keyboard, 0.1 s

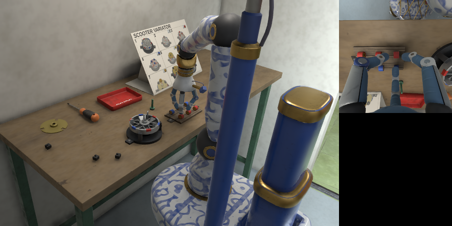R 86 610 1098, 0 100 1, -95 1 -33, 34, tips 0 -25 146, 22 12 146, -22 13 146. Base. Camera 667, 3 50 86, 100 -6 0

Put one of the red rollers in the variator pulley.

> a1 f7
